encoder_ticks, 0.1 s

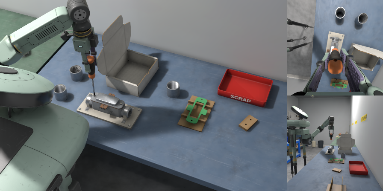R joints -73 116 55 107 52 111 -150, 580 60 240, 0 0 -100, 98 19 0, 31. Torso joints 590. Base. Camera -346 -634 1249, 61 31 -72, 41 -91 -5
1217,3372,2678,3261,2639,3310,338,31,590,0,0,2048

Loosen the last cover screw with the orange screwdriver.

1242,3343,2658,3262,2655,3342,566,0,590,0,0,2048
